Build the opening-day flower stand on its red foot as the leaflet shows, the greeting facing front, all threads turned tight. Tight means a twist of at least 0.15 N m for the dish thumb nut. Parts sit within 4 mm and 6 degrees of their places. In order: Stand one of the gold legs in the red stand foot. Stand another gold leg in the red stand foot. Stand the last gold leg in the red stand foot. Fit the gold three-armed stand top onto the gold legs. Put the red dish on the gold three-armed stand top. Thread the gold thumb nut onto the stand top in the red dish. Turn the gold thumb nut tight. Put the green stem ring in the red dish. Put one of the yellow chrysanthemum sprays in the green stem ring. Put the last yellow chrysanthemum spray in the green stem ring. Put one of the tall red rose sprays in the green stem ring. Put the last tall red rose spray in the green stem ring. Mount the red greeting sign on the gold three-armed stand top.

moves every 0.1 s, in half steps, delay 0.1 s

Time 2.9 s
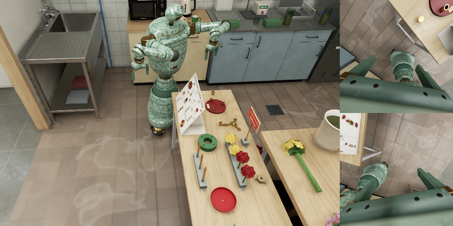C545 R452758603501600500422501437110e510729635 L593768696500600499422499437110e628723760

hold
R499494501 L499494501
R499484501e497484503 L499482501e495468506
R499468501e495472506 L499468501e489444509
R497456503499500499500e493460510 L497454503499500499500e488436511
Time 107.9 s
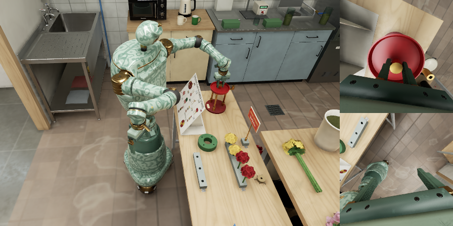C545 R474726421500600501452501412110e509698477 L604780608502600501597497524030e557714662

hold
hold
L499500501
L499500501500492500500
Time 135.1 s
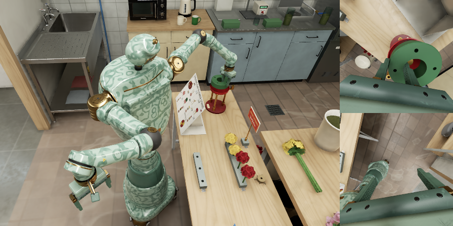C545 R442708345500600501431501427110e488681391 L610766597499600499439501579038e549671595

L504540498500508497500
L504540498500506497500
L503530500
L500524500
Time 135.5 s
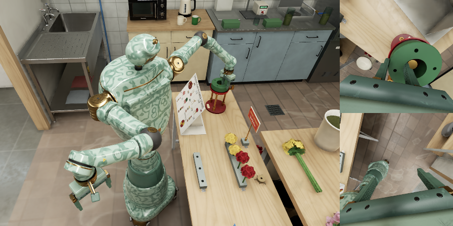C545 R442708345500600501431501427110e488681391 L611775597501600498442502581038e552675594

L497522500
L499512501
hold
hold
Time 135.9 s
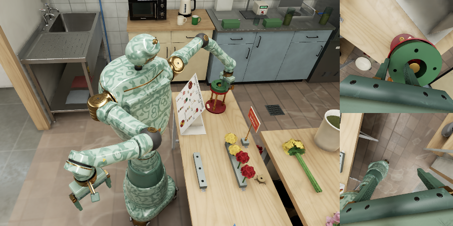C545 R442708345500600501431501427110e488681391 L611777597500600498442502581038e554677593

L499500499499500499510
L500500500499500499504
L500496500
L500472494497496500500
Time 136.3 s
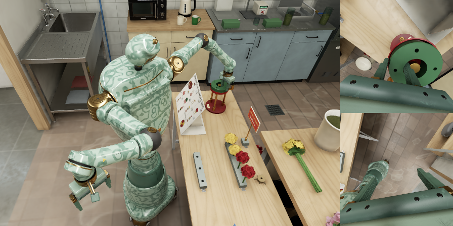C545 R442708345500600501431501427110e488681391 L611776597501600498441502581042e554677593

L499448486496490502540
L500452455493478502540
L501474421489470503540
L503494404486466504527
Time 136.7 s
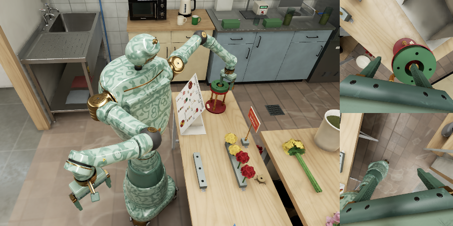C545 R442708345500600501431501427110e488681392 L611768587500600493431505572091e551672594

L506508401486464504500
L506514401486464504500
L504518402486464504500
L503520404485464502500
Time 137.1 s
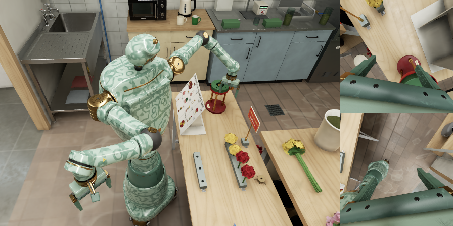C545 R442708345500600501431501427110e488681392 L612771566500598482414509550108e555674592

L503520404485466502500
L506520403486466504500
L506522403486464504500
L505522405486464504500
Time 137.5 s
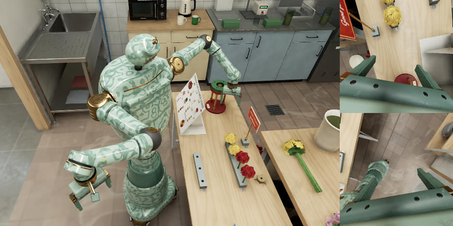C545 R442708345500600501431501427110e488681392 L613776542504596471403510520108e560679588

L505522405486464504500
L505524405486464504500
L505528408486466501500
L506532409486466501500
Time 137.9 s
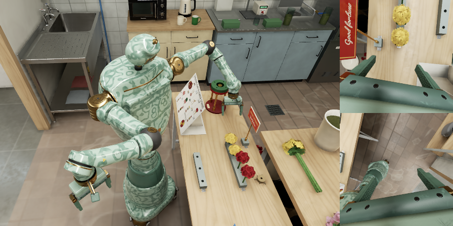C545 R442708345500600501431501427110e488681392 L614782521510592463401509493108e566687584

L505538413486464504500
L505548419486464504500
L505558429487464502500
L504568450487468502500
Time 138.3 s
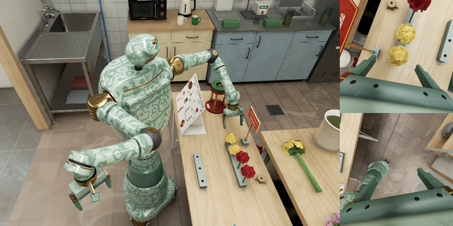C545 R442708344500600501431501427110e488681391 L614793504518589458406503467108e571699576

L503574470490474502500
L501572490494484500500e510542468
L500564500
L500556503
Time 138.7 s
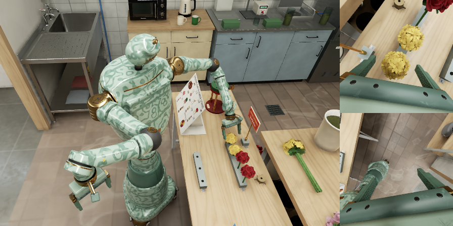C545 R442708345500600501431501427110e488681392 L615807502521587456409501457108e573709569

L499552504
L501530501
hold
hold
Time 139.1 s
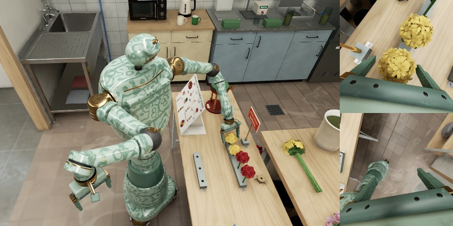C545 R442708344500600501431501427110e488681391 L615814502521587456409501458108e573713566

L500498503
hold
L500500500500500500479
L497498497
L497496495
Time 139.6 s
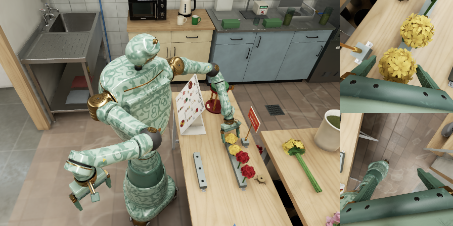C545 R442708345500600501431501427110e488681392 L614814502521587456409501458087e573713566

L498496496
hold
hold
hold
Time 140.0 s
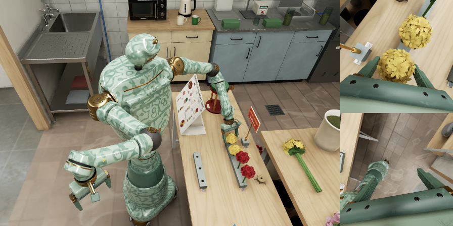C545 R442708345500600501431501427110e488681392 L614814501522587456409501458087e573713566

hold
hold
hold
L499498501500500500497
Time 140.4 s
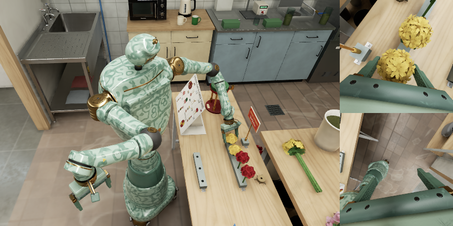C545 R442708345500600501431501427110e488681392 L614814501521587456409501458085e573713566

hold
L500500500500500500497
hold
L500494500
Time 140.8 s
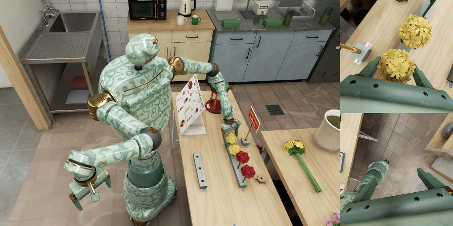C545 R442708345500600501431501427110e488681392 L614814501521587456409501458082e573713566

L499472501500500500497
L499444501500498500500
L499420507500486500500
L497406519500474500497
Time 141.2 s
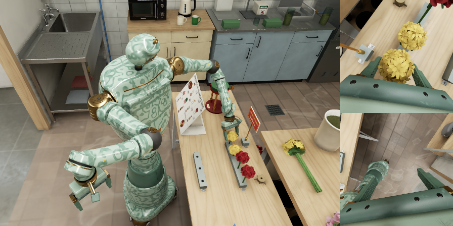C545 R442708344500600501431501427110e488681392 L614800503525587458413501451079e573706571

L495404539499468499500
L492410557499466499500
L487422574499464501497
L485432586499464501500
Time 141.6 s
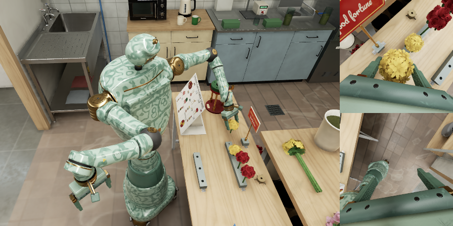C545 R442708345500600501431501427110e488681392 L613784514534587464426501433076e567689582

L484442593500464500500
L481450599500464500497
L482456602497464500500
L482460602497464500500e441442530
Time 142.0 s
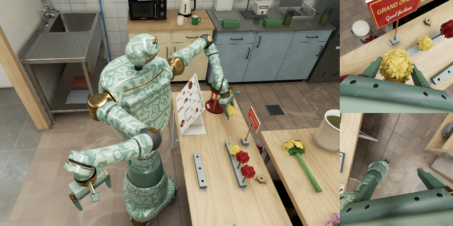C545 R442708344500600501431501427110e488681392 L610772535542587474446501416074e557672590

L480462603500464500497
L479462605500466500500
L479462605500466500500
L480462603500464500500
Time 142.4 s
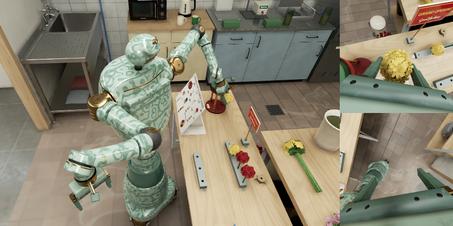C545 R442708345500600501431501427110e488681391 L605763560548587487474500404072e543661595

L480462603500464500497
L479462605500466500500
L479462605500466500500
L479462605500464500500
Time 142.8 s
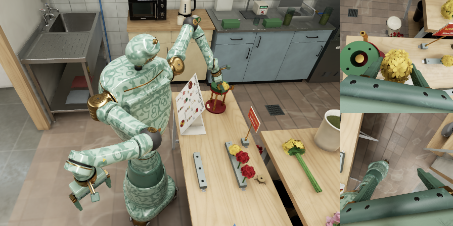C545 R442708345500600501431501427110e488681391 L602756580550587498496500400070e532650595

L479464605500464500497
L478468606501464501500
L479476607500466500500
L480488603500466500500
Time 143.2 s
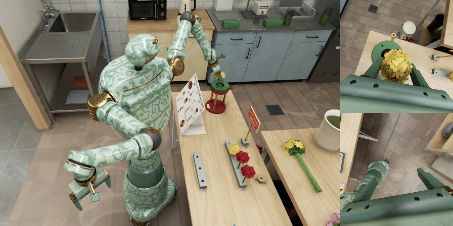C545 R442708344500600501431501427110e488681391 L597749603548587511523499403069e530642590

L483508576500472500500
L488524546503482500500
L494520522503490500497
hold
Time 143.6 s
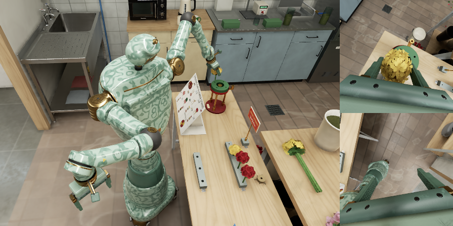C545 R442708345500600501431501427110e488681391 L595752615546587518538500407068e529645593

L500498500500500500500
L500498497
hold
L500500500
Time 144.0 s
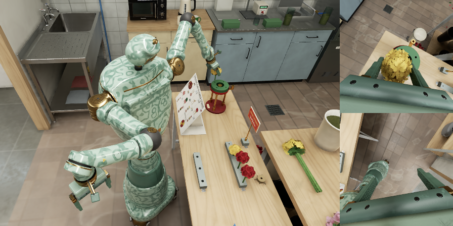C545 R442708344500600501431501427110e488681391 L595752615546587519538500407067e529645593

hold
hold
hold
L501506499
L501514499
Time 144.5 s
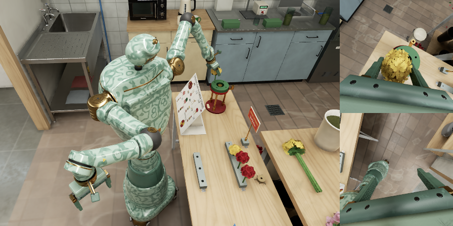C545 R442708344500600501431501427110e488681391 L595752615546587519538500407067e530646593

L500514500
L500512500
L500514500
L500518500
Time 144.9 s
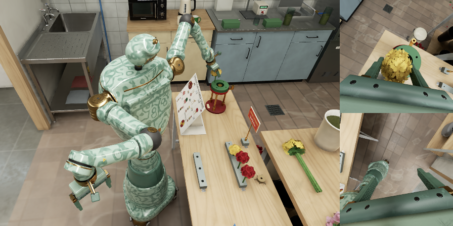C545 R442708345500600501431501427110e488681391 L596756615546587518538500407067e529649595

L499528499
L499538499
L499536501
L499526501
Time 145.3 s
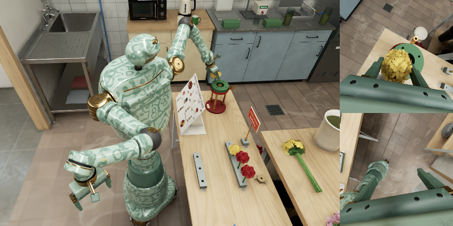C545 R442708345500600501431501427110e488681391 L595762615546587519538500407067e527657599

L499512499
hold
hold
hold
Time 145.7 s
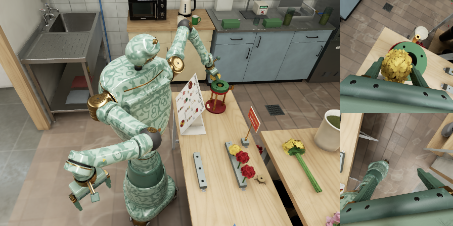C545 R442708344500600501431501427110e488681391 L595765615546587519538500407067e527659600

L500502500499500501537
hold
L501500501500500500500
hold
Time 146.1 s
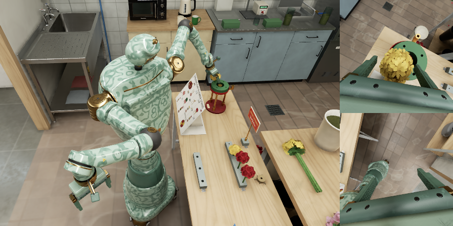C545 R442708345500600501431501427110e488681391 L596765615546587518538499407104e528659600

L499494501
L500470500
L499444499
L498424496500504500500
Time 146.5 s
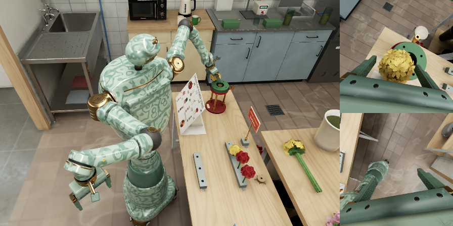C545 R442708345500600501431501427110e488681392 L596761615546587518538500407104e528652597

L503420484500510500504
L511438451500516500500
L520462418500522500500
L521492401499526499500
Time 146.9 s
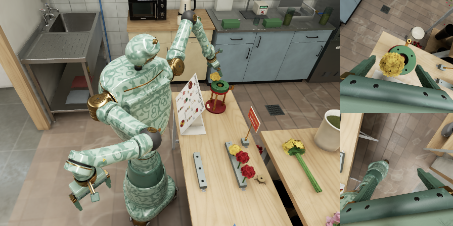C545 R442708344500600501431501427110e488681392 L597747607547587515529500404108e531638587

L520514397497526500500
L520530394499526501500
L520536397500526500500
L520538397499526499500
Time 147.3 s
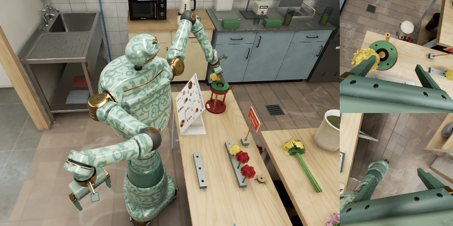C545 R442708345500600501431501427110e488681392 L601750585549587505510500401108e531646593

L520538397500526500500
L518538398500526500500
L518540398499526501500
L518540398499526501500
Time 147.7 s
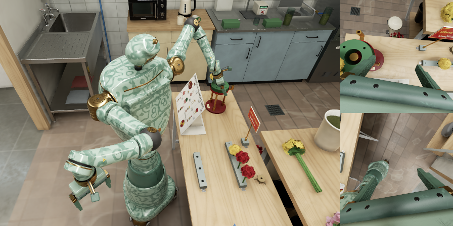C545 R442708345500600501431501427110e488681391 L605759560549587494488500401108e541658595

L517540400500524500500
L517538400499524499500
L518538398499526499500
L518538398500526500500
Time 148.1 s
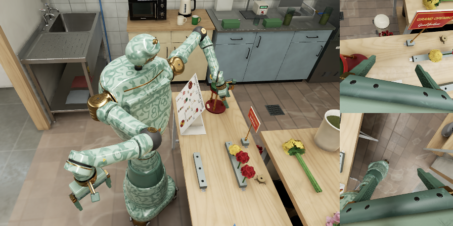C545 R442708345500600501431501427110e488681391 L608767540547587486472499404108e555671591

L516540399499526501500
L517540400499526501500
L517538400500526500500
L514538400500526500500
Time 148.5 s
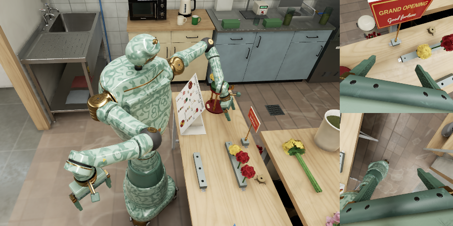C545 R442708345500600501431501427110e488681391 L612776518543587477454499411108e566687583

L516540401500526500500
L516542401500526500500
L516544401499524499500
L515550406499524499500e530560430
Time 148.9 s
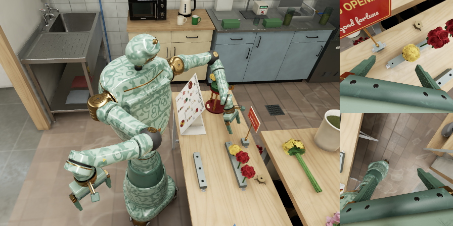C545 R442708345500600501431501427110e488681392 L616786493537587468436499423108e574703571

L514556413500526500500
L512562433500524500500
L506570457500518500500
L502570480499510499500
